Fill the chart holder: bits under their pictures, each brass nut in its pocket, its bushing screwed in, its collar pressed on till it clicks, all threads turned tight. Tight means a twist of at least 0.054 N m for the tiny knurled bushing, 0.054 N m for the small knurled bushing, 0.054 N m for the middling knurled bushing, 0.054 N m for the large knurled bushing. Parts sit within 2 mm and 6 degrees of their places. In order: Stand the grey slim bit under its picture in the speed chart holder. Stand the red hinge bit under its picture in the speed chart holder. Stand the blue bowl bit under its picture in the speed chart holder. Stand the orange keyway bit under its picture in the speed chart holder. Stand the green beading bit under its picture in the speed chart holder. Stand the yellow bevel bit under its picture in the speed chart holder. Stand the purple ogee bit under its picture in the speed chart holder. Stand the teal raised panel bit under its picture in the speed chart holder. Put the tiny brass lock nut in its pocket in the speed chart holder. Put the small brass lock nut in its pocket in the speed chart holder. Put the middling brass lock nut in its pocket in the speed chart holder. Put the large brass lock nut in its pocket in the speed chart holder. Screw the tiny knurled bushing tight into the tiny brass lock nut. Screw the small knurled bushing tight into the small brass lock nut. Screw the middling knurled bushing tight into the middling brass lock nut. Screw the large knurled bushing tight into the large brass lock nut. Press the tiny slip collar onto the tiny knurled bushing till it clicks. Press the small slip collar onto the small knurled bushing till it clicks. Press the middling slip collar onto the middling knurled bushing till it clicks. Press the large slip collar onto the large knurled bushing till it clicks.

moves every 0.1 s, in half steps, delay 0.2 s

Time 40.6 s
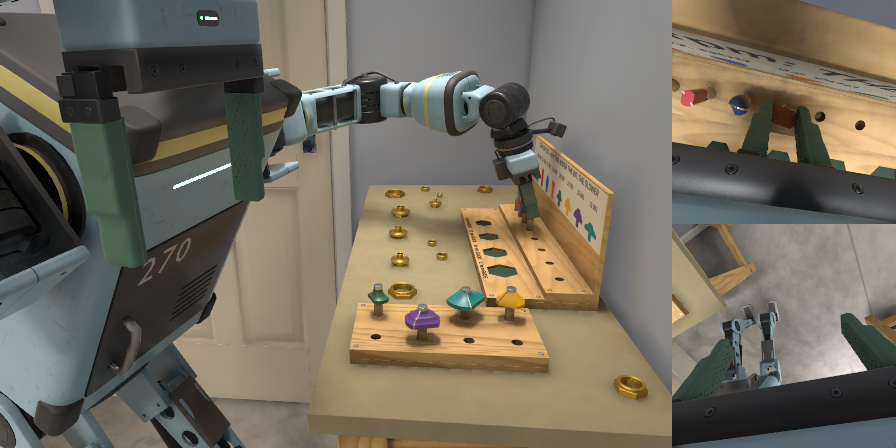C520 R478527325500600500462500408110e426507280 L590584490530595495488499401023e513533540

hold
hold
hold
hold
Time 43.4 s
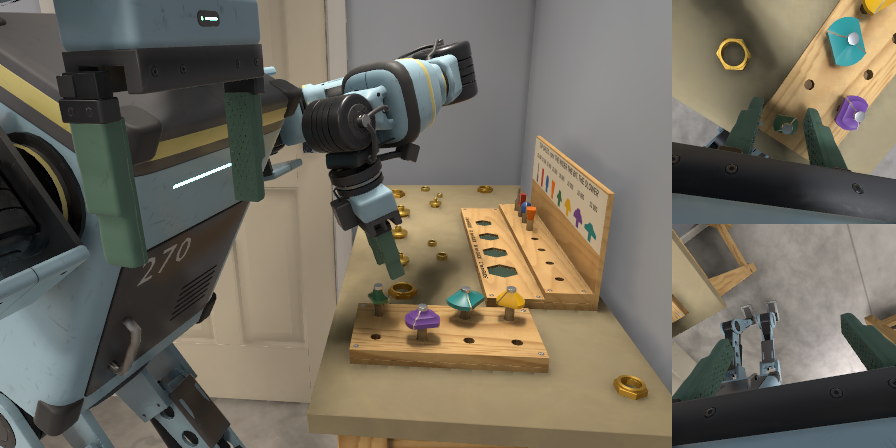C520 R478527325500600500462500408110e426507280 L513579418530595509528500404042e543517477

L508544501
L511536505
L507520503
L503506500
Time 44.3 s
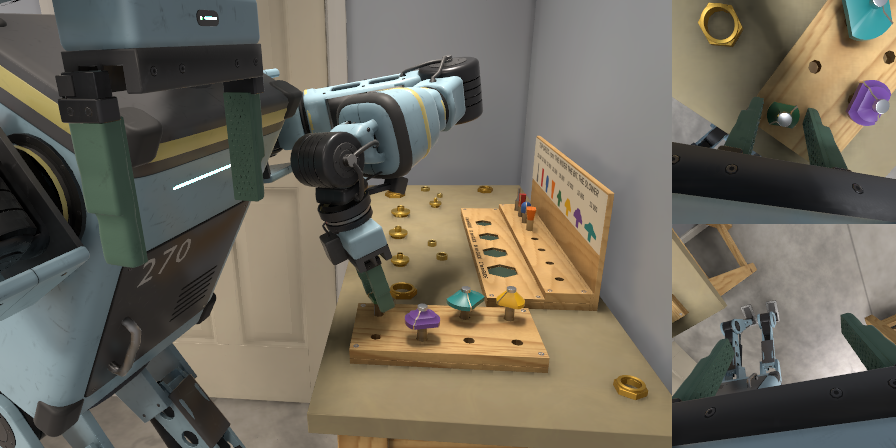C520 R478527325500600500462500408110e426507280 L511588416529595510531500405042e544523468

hold
L500496500
L500478500
L504460502
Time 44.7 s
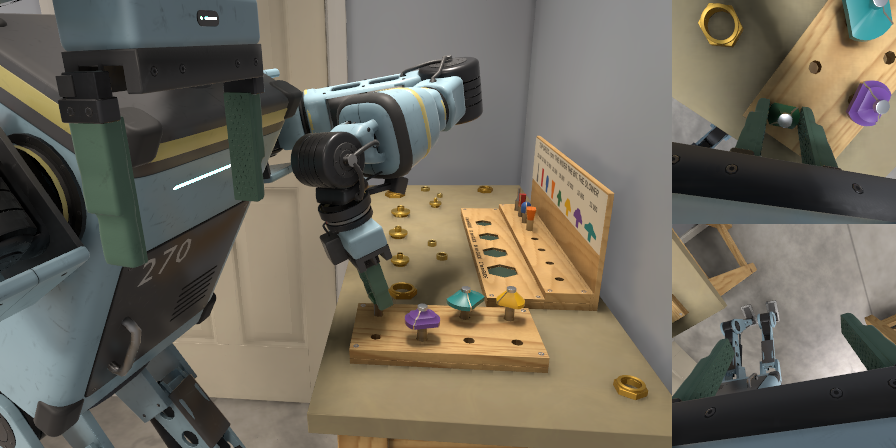C520 R478527325500600500462500408110e426507280 L511588416529595510531500405030e544523468

L528458519500504500500
L552466539500508500500
L572478552500512500500
L582490559500512500500e484504622
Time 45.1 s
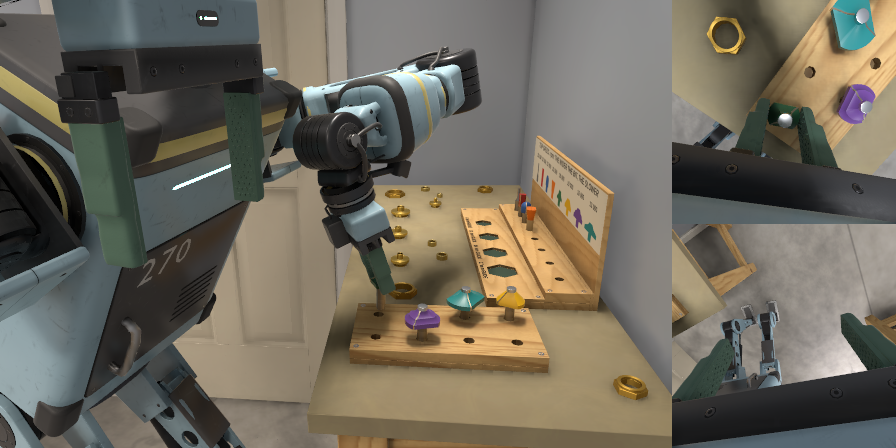C520 R478527325500600500462500408110e426507280 L513582418529595509530500404030e544519473

L584496563500512500500
L581496565500514500500
L579498566500514500500
L581498568502512499500
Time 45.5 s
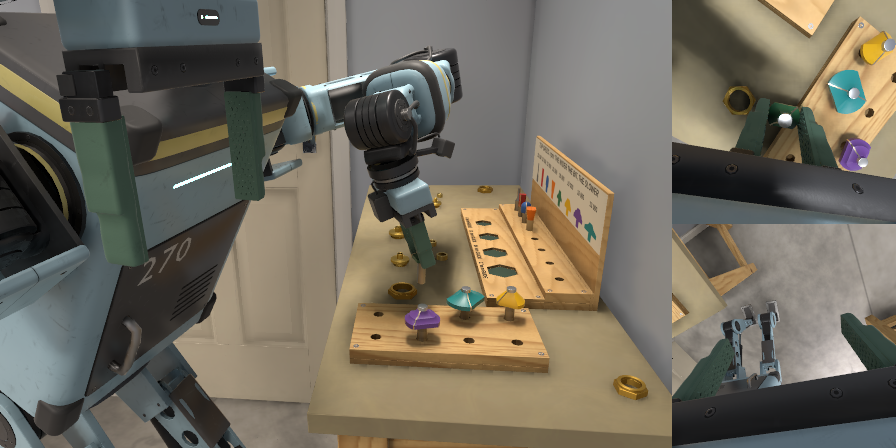C520 R478527325500600500462500408110e426507280 L530579429530595506521499402030e541520498

L579498569502512499500
L577498570500514500500
L576498568500514500500e452512567
L576498568502514499500e458510555
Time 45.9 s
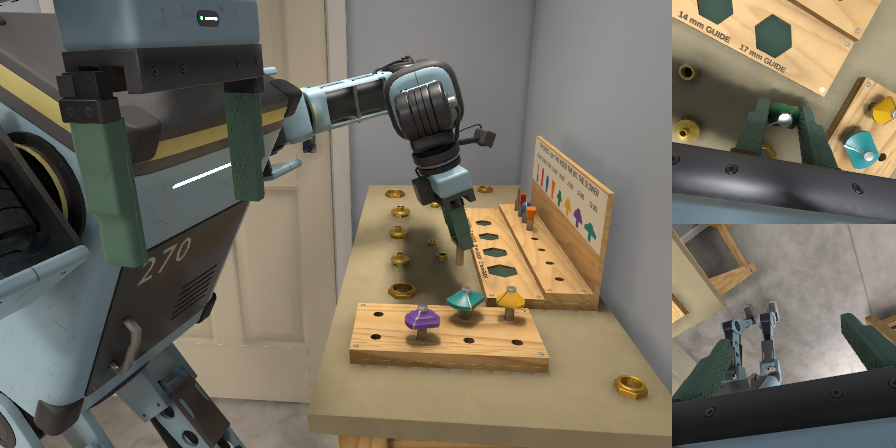C520 R478527325500600500462500408110e426507280 L545578442530595503513499401030e532525519

L576498568502514499500e463512544
L578498567500512500500e468510535
L579498569500512500500
L577500566500514500500
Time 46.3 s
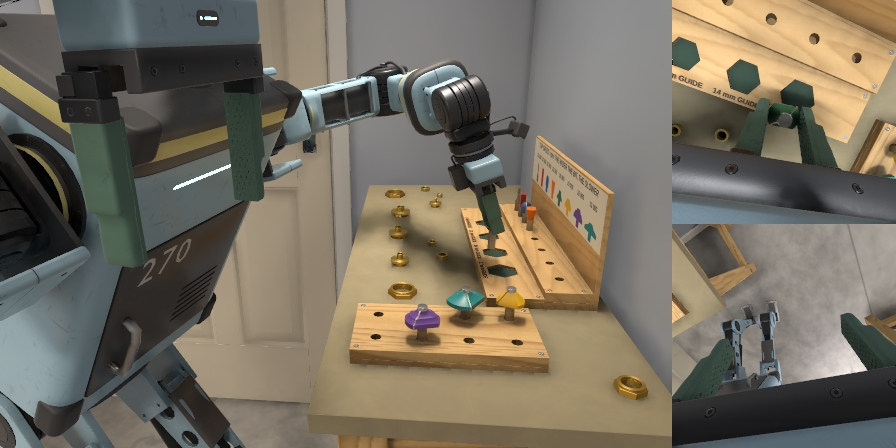C520 R478527325500600500462500408110e426507280 L564578458530595499501499400030e523528531

L577500563502514499500
L572500559500512497500
L552510542500508497500
L529520523500504500500
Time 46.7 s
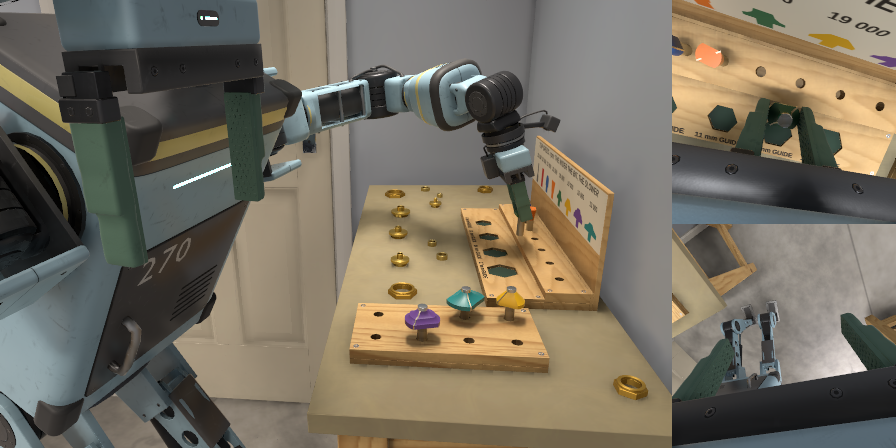C520 R478527325500600500462500408110e426507280 L581578472530595496492499400030e518530535

L511516509
hold
hold
hold
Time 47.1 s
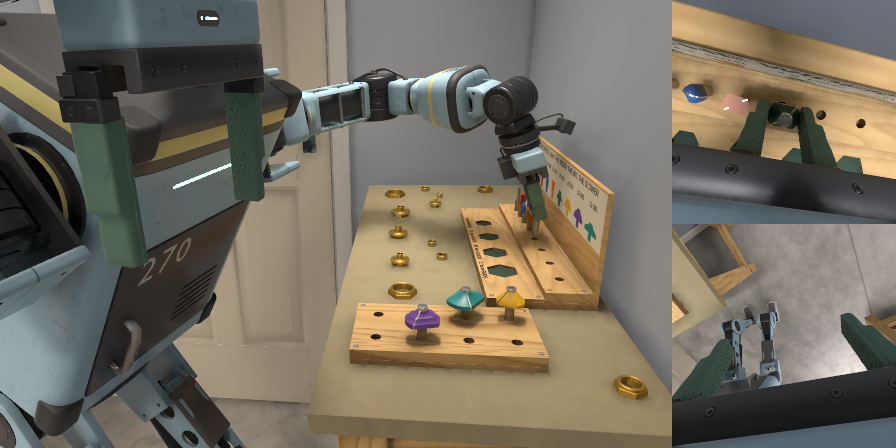C520 R478527325500600500462500408110e426507280 L589581478530595495488499401030e518531536

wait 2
L499502498
L499506498
L500510500
L500512500
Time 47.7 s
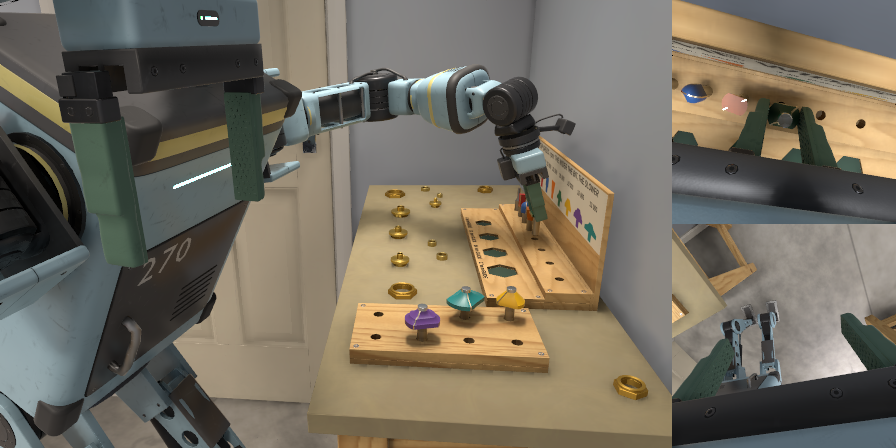C520 R478527325500600500462500408110e426507280 L588581478530595495488499401030e518531536

L500512500
L500510500
L500510500
L500512500
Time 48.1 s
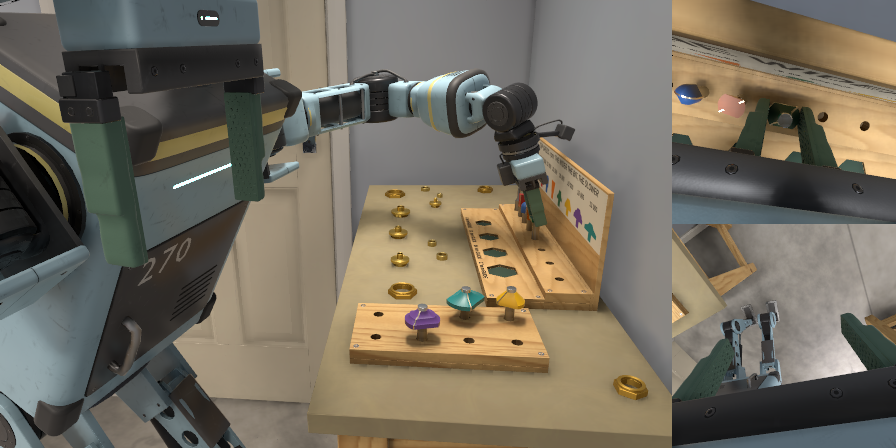C520 R478527325500600500462500408110e426507280 L589584478530595495488499401030e518532536

L500512500
L500512500
hold
L500502500500500500510
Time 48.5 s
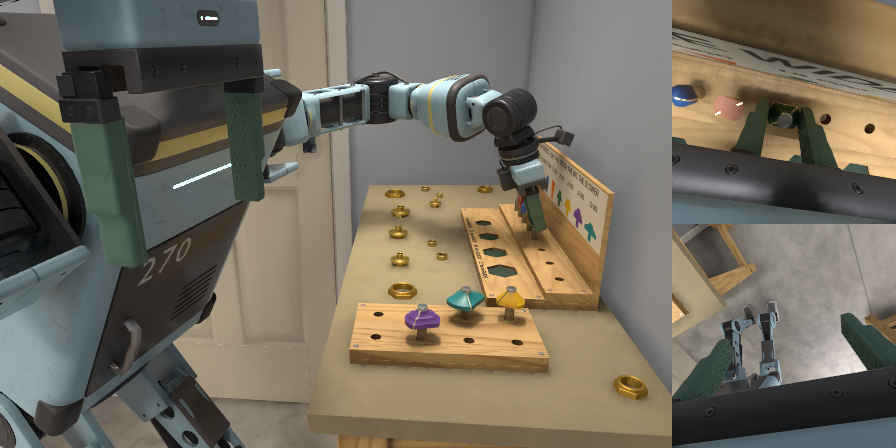C520 R478527325500600500462500408110e426507280 L589586478530595495488499401030e518533536

L500500500500500500508
hold
hold
hold
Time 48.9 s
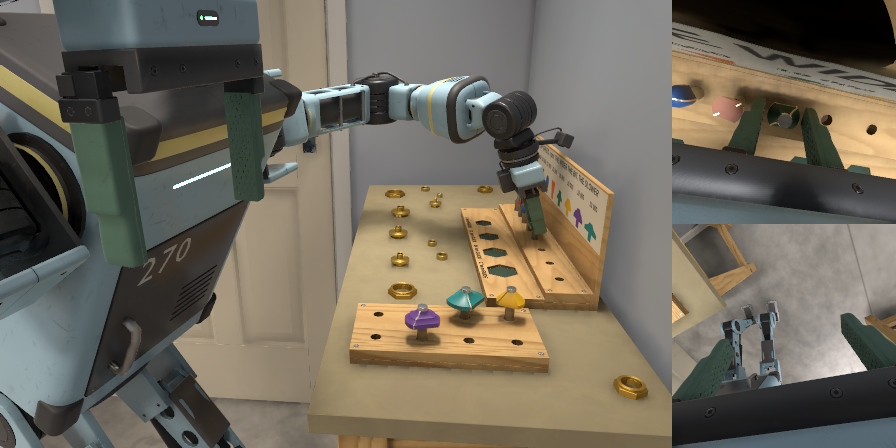C520 R478527325500600500462500408110e426507280 L589587478530595495488499401038e518533536

hold
hold
hold
hold
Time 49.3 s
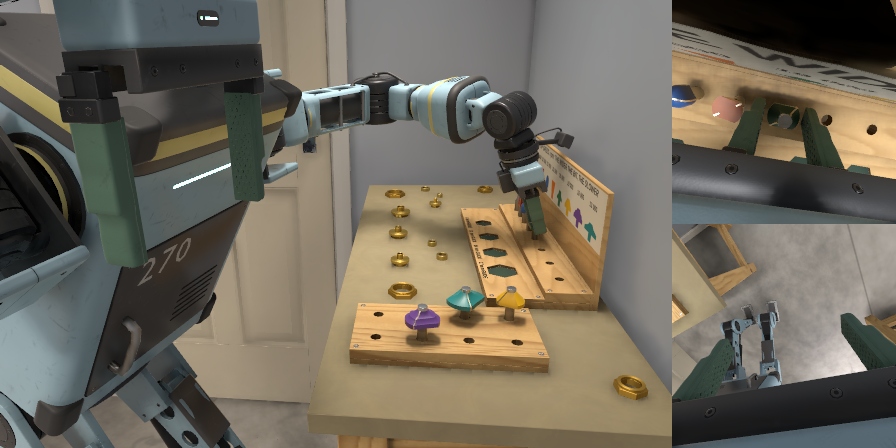C520 R478527325500600500462500408110e426507280 L589587478530595495488499401038e518533536

hold
hold
hold
hold
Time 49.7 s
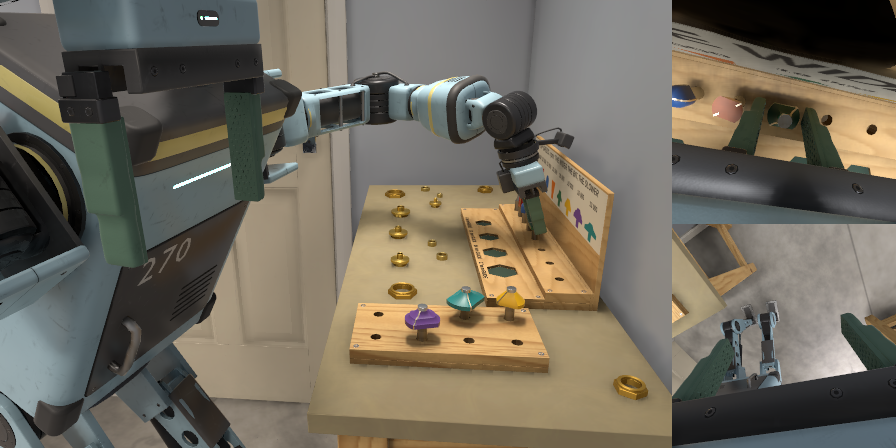C520 R478527325500600500462500408110e426507280 L589587478530595495488499401038e518533536

L493478500
L485458496
L473452475e498482501
Re503502500 L462462446e510480490
L457480423e523482476
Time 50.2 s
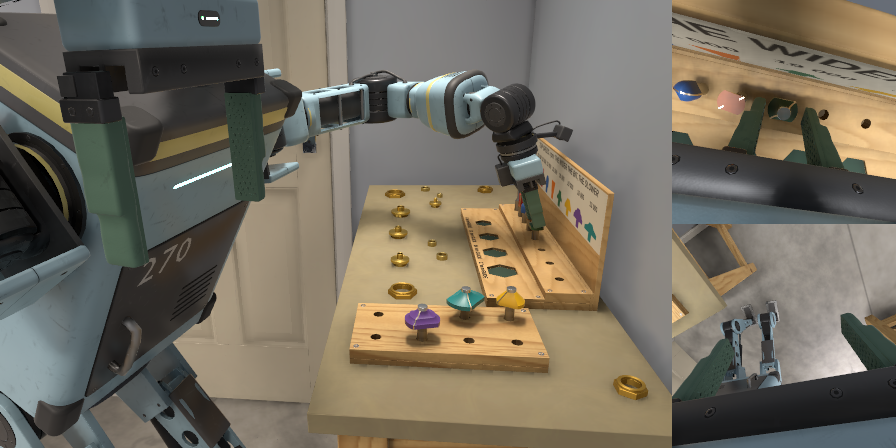C520 R478527325500600500462500408110e426507280 L587582478530595495488499401038e518532536

L455496409500500500510
L456498404
L454502402
L454502402
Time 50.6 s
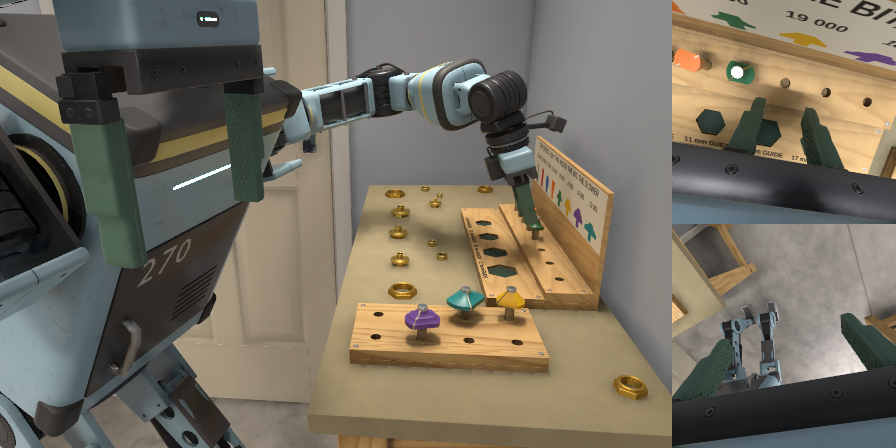C520 R478527325500600500462500408110e426507280 L579578466530595495488499401038e522528532

L453502403e543482432
L453500403
L454500402
L454504402
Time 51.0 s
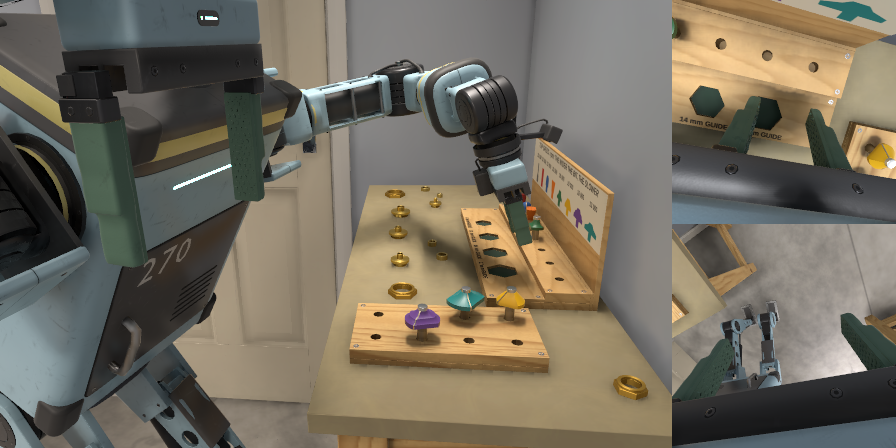C520 R478527325500600500462500408110e426507280 L569578445530595495488499401048e531526519

L456504404e535488408
L458506407e529488410
L462514416e523494415
L482530447
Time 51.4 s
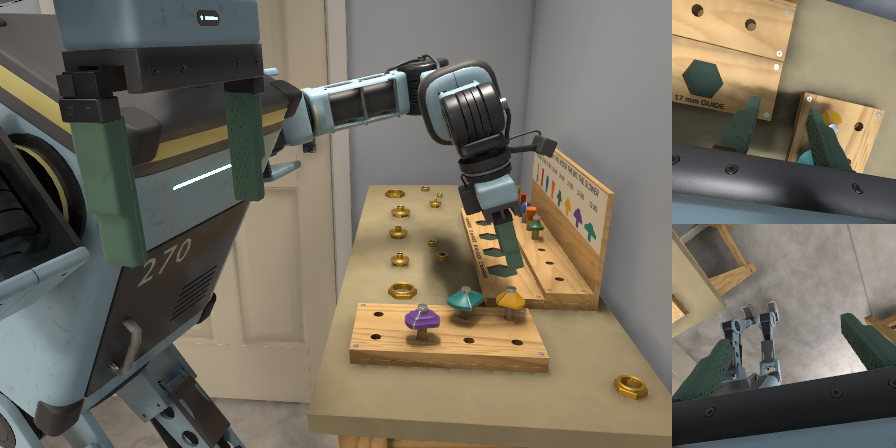C520 R478527325500600500462500408110e426507280 L559578424530595495488499401048e540523501

L503540476500502500500
L513542493
L512534499
L507520500
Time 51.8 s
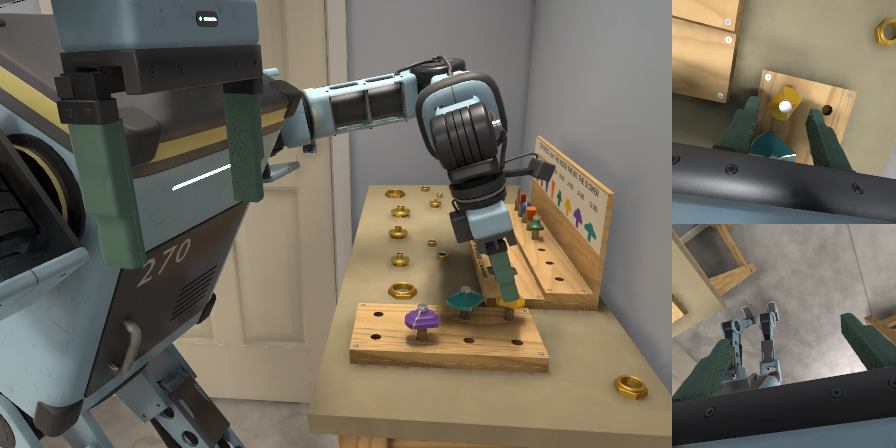C520 R478527325500600500462500408110e426507280 L553584410530595496488499401048e544524488

hold
hold
hold
L500500500500500500460
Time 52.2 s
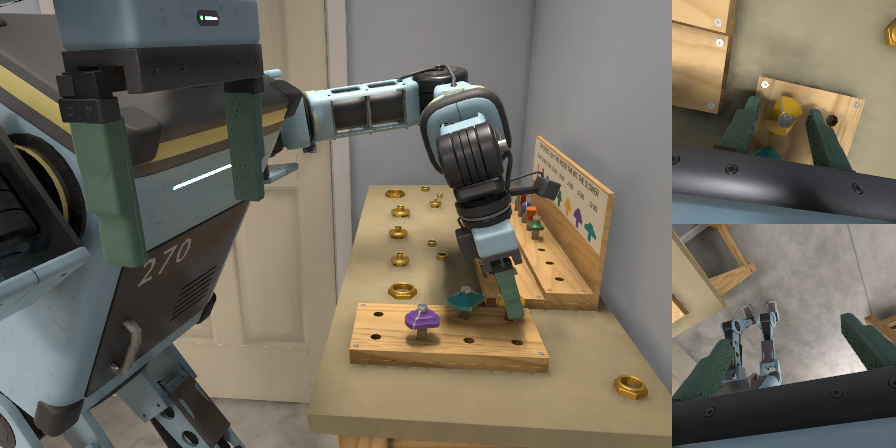C520 R478527325500600500462500408110e426507280 L555589409530595495487499401048e544527488

L500500500500500500460
L500500500500500500460
L500500500500500500490
L500490500500500500490
L500470500500498500490
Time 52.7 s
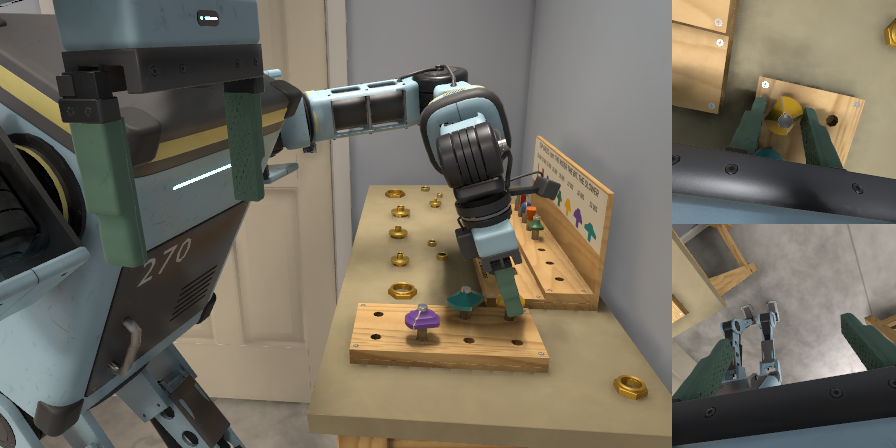C520 R478527325500600500462500408110e426507280 L555589409530595495487499401036e544527488

L508456514
L521456539e489478543
L534468564e483486566
L545484581e477498578
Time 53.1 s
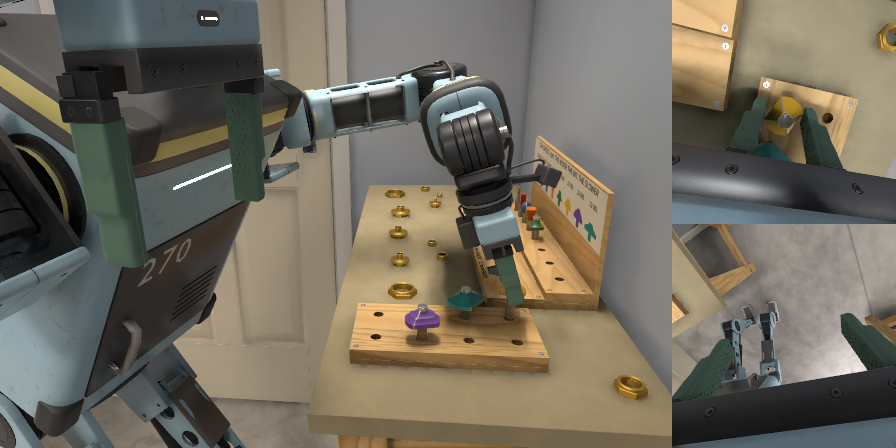C520 R478527325500600500462500408110e426507280 L555585410530595496488499401036e543525489

L549494588e472506581
L550496590e469510577
L549496588e467510571
L549496588e466510566
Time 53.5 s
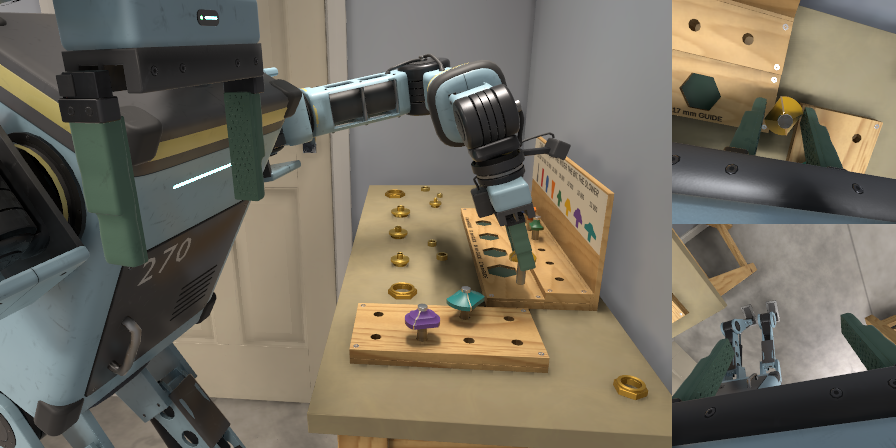C520 R478527325500600500462500408110e426507280 L565579426530595495488499401036e539524505

L549496588e464508560
L549498588e465510554
L549500588e468510548
L548500584e470510541
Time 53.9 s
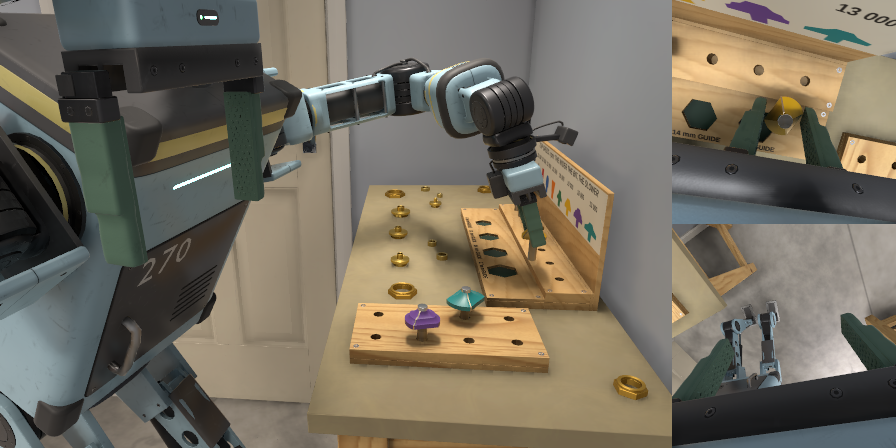C520 R478527325500600500462500408110e426507280 L575578445530595495488499401036e531526519

L539506568e477508529
L523516543
L510518520
L505510507
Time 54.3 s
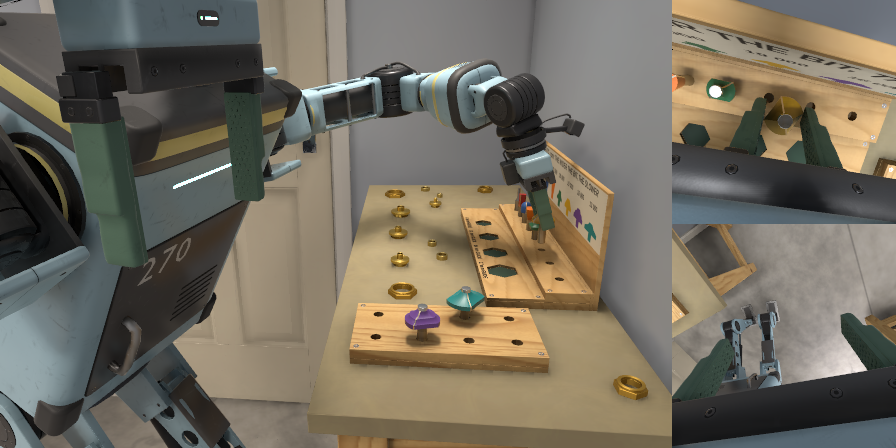C520 R478527325500600500462500408110e426507280 L585579462530595495488499401036e525528528

hold
hold
hold
L499502498
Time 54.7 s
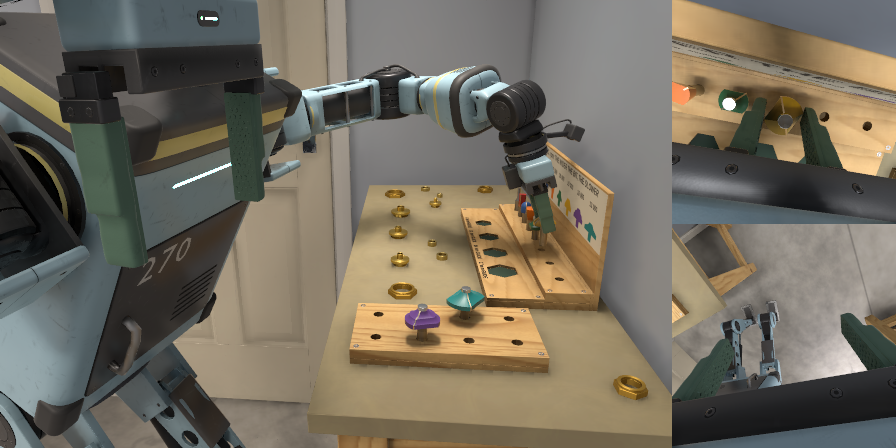C520 R478527325500600500462500408110e426507280 L587581465530595495488499401036e524529529

L499506498
L498510501
L498510501
L500510500
L500512500
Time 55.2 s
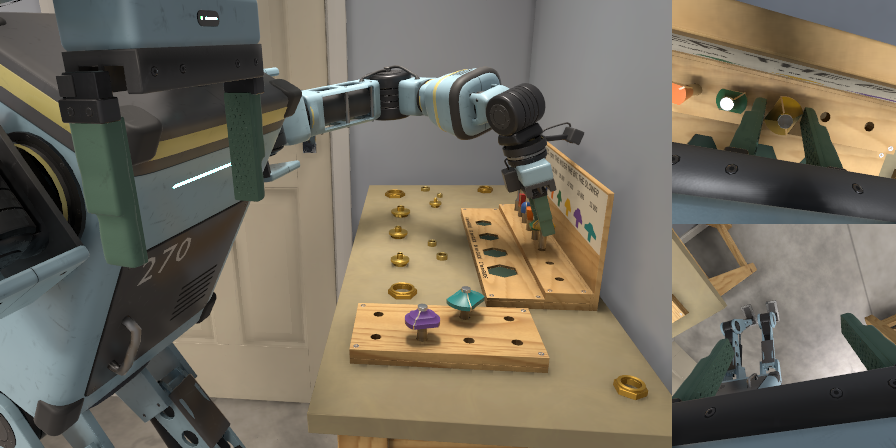C520 R478527325500600500462500408110e426507280 L587583465530595495488499401036e524530529

L500512500
L500510500
L500510500
L500512500
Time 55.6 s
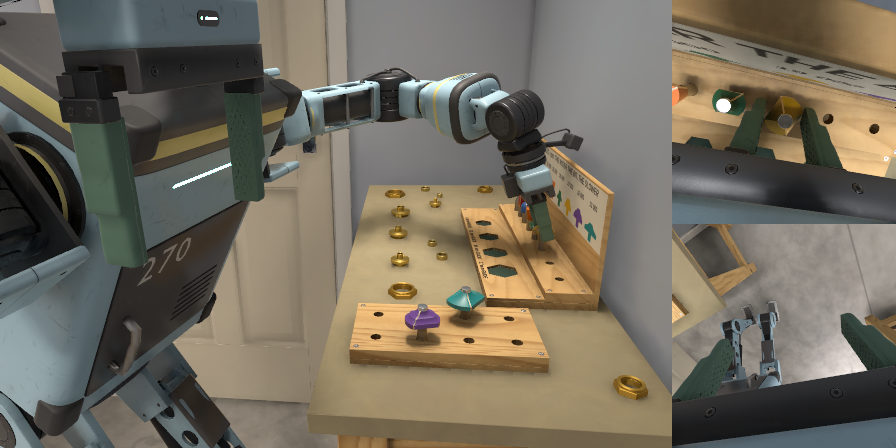C520 R478527325500600500462500408110e426507280 L587585465530595495488499401036e524530529

L500508500
L500502500500502500510
L500500500500502500508
hold
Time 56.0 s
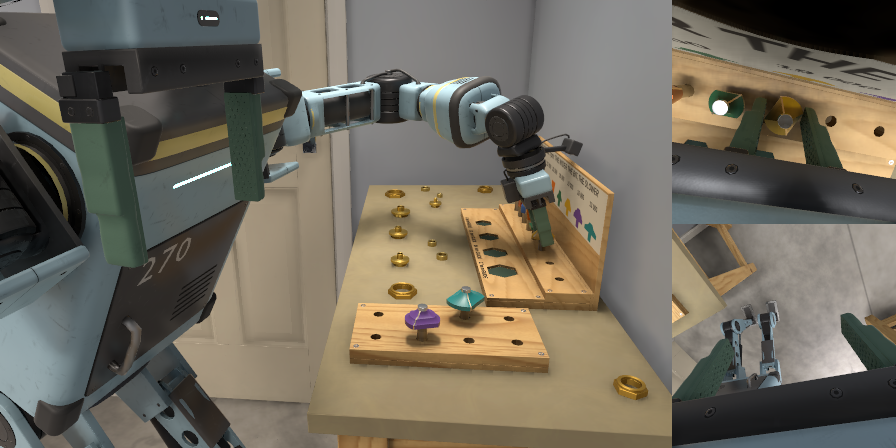C520 R478527325500600500462500408110e426507280 L587587465530595495488499401036e524531529

hold
hold
hold
hold
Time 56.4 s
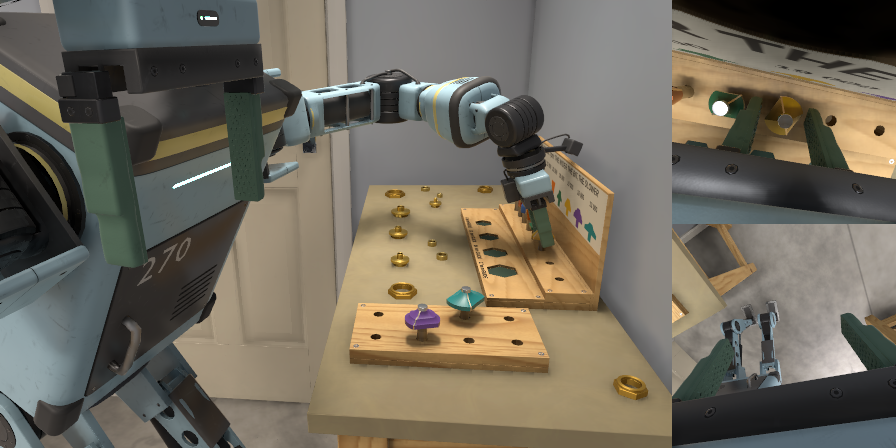C520 R478527325500600500462500408110e426507280 L587587465530595495487499401044e524531529

hold
hold
L493478500
L482456498
L462452478
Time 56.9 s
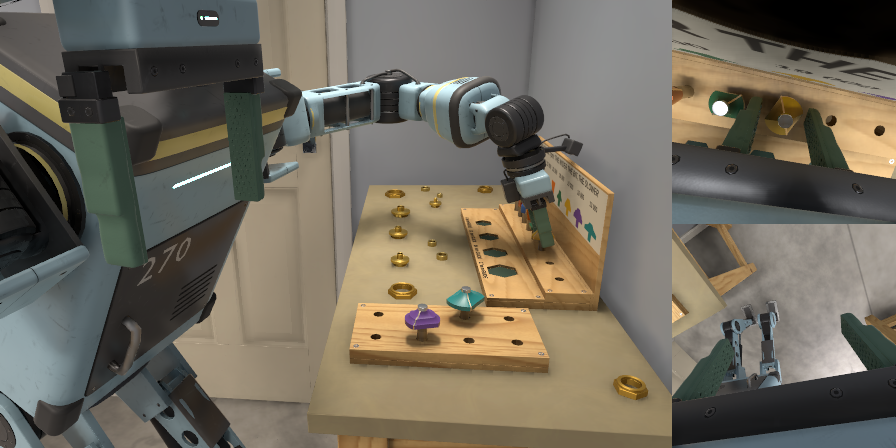C520 R478527325500600500462500408110e426507280 L587587465530595495487499401044e524531529

L445464454
L433480435e516484481
L428492424500500500512e525484473
L425500419e530486459
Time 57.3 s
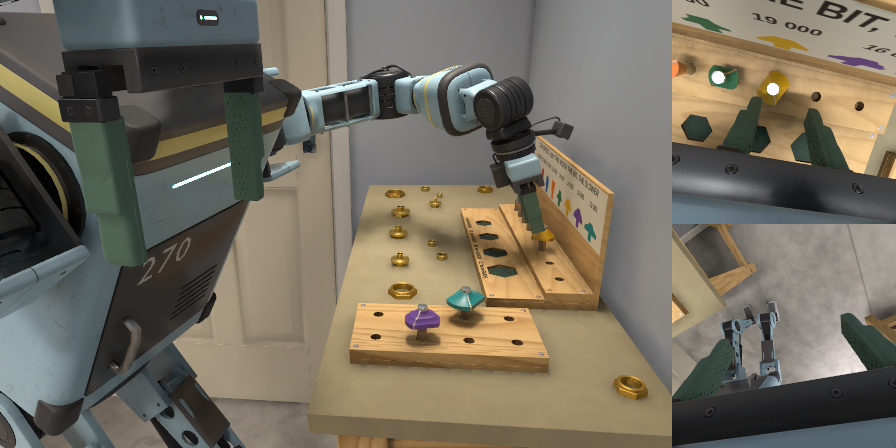C520 R478527325500600500462500408110e426507280 L579579460530595495487499401044e524529530

L425502419e533484449
L426500420
L426502420
L426500420
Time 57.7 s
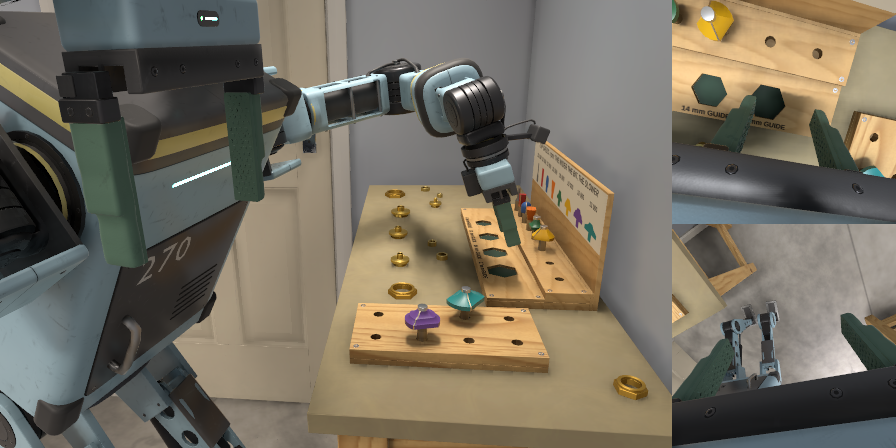C520 R478527325500600500462500408110e426507280 L563578444531595495487499401056e530525521

L425502419e537482414
L425500419e534480407
L425500419e529482400
L426502420e523486395
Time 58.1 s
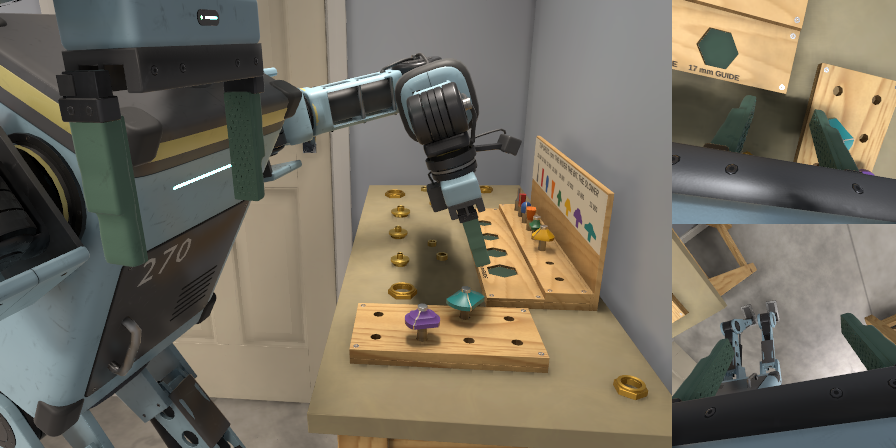C520 R478527325500600500462500408110e426507280 L546578427530595496487500401056e538522505

L426504420e517488390
L428504421e510490390
L435506426
L462526451
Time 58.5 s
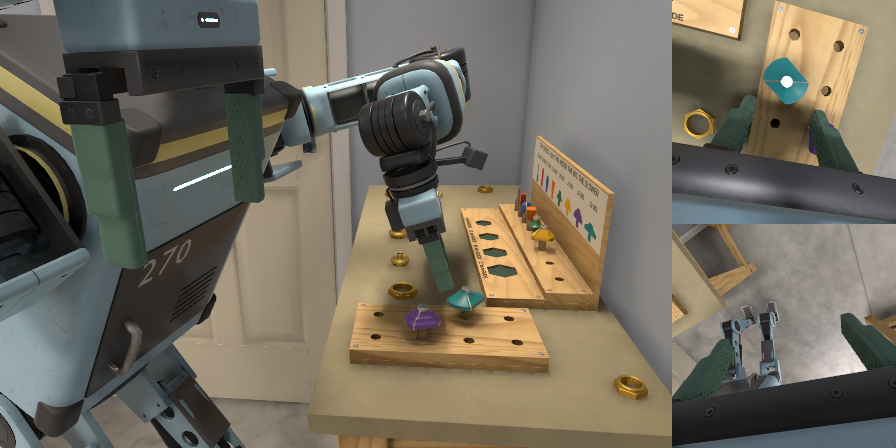C520 R478527325500600500462500408110e426507280 L532579412530595496487500401056e543519483

L494542477
L511544495
L512538499
L507522500
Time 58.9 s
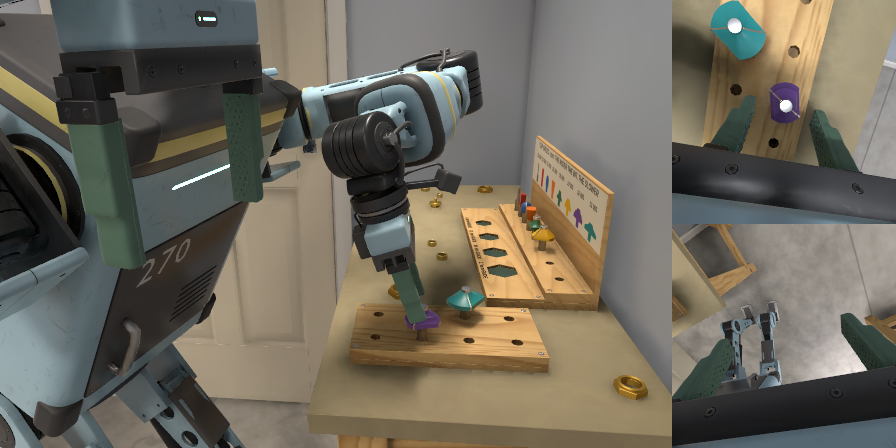C520 R478527325500600500462500408110e426507280 L522584399530595496488500401056e544521467

hold
hold
hold
L500498500500500500460
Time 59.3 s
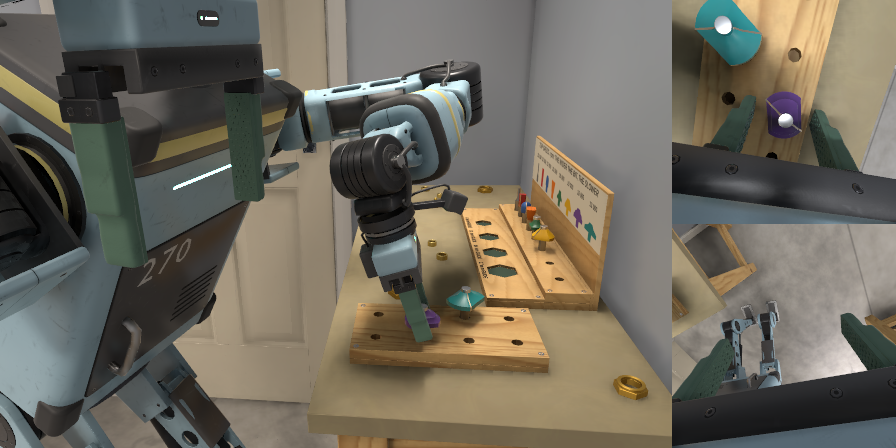C520 R478527325500600500462500408110e426507280 L523589399530595496487500401056e544524467

L500500500500500500460
L500500500500500500460
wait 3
L500500500500500500460
L500500500500500500490
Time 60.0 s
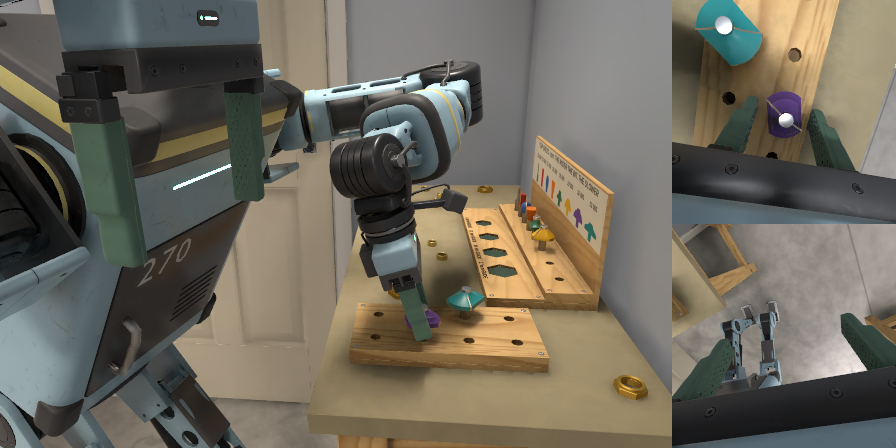C520 R478527325500600500462500408110e426507280 L523589399530595496487500401045e544524467

L500488500500500500490
L500468500500500500490
L510448507
L526434523e494460543
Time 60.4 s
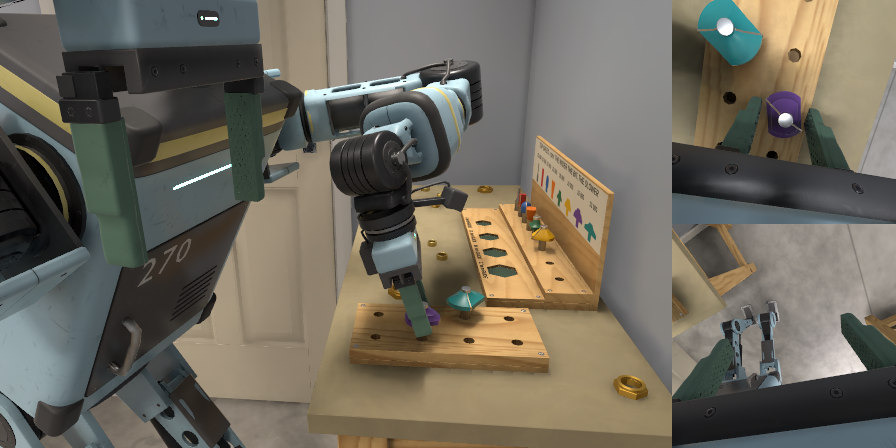C520 R478527325500600500462500408110e426507280 L523587399530595496487500401045e544524467

L545432539e492460565
L559438551
L566454558
L573472564
